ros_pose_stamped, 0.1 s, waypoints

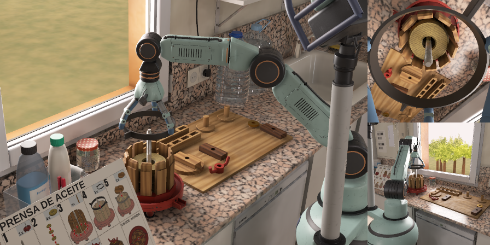R 520 318 291, 0 0 -100, 100 0 0, 142, tips 0 -90 142, 77 44 142, -77 44 142. Base. Camera -494 1439 1060, 55 -70 -45, -77 -63 4
pose: {position: {x: 0.5203, y: 0.3182, z: 0.2907}, orientation: {x: 0.706, y: 0.708, z: 0.000, w: 0.001}}
gripper: {position: 0.1421}
thumb: {thumb_x: 0.0000, thumb_y: -0.0897, thumb_z: 0.1416}
index: {index_x: 0.0771, index_y: 0.0441, index_z: 0.1424}
middle: {middle_x: -0.0770, middle_y: 0.0443, middle_z: 0.1423}
base: {forward: 0.0000, left: 0.0000, turn_left: 0.000}

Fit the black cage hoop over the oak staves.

pose: {position: {x: 0.5204, y: 0.3183, z: 0.2727}, orientation: {x: 0.709, y: 0.705, z: 0.002, w: -0.002}}
thumb: {thumb_x: 0.0000, thumb_y: -0.0727, thumb_z: 0.1476}
index: {index_x: 0.0551, index_y: 0.0318, index_z: 0.1501}
middle: {middle_x: -0.0562, middle_y: 0.0330, middle_z: 0.1504}
base: {forward: 0.0000, left: -0.0005, turn_left: 0.000}
